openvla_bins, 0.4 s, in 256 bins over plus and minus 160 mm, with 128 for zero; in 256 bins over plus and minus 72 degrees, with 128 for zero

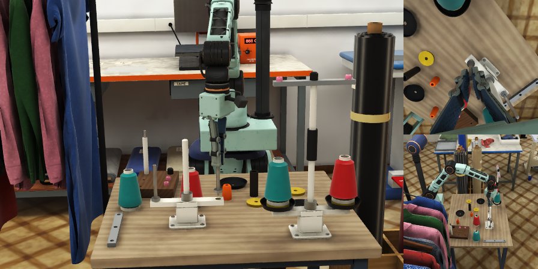R 44 64 1570, 2 96 26, -48 24 -85, 9. Base. Camera 656, -2 -97 -26

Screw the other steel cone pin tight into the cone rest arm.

127 137 130 128 128 128 0 128 128 128
